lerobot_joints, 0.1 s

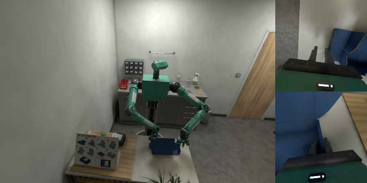R joints 73 3 -127 87 -153 76 -70, 588 2 907, 70 -16 -70, 2 -97 23, 23. L joints 59 52 -87 95 67 -71 51, 548 320 935, 0 1 -100, 7 -100 -1, 26. Torso joints 851. Base. Camera 1514 -87 2122, -87 -8 -49, -10 99 2
{"right_j1.pos": 73.1, "right_j2.pos": 3.3, "right_j3.pos": -127.1, "right_j4.pos": 86.6, "right_j5.pos": -153.4, "right_j6.pos": 75.7, "right_j7.pos": -70.4, "right_grip.pos": 21, "left_j1.pos": 58.5, "left_j2.pos": 52.3, "left_j3.pos": -87.0, "left_j4.pos": 95.4, "left_j5.pos": 67.1, "left_j6.pos": -70.8, "left_j7.pos": 50.8, "left_grip.pos": 24, "t1.pos": 850.9, "forward.pos": 0.0, "left.pos": 0.0, "turn_left.pos": 0.0}

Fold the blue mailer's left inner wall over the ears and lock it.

{"right_j1.pos": 72.0, "right_j2.pos": 2.4, "right_j3.pos": -127.9, "right_j4.pos": 85.1, "right_j5.pos": -154.7, "right_j6.pos": 76.6, "right_j7.pos": -69.3, "right_grip.pos": 19, "left_j1.pos": 59.0, "left_j2.pos": 53.4, "left_j3.pos": -86.5, "left_j4.pos": 96.2, "left_j5.pos": 67.8, "left_j6.pos": -71.2, "left_j7.pos": 50.1, "left_grip.pos": 30, "t1.pos": 850.3, "forward.pos": -0.2, "left.pos": 0.1, "turn_left.pos": 0.0}
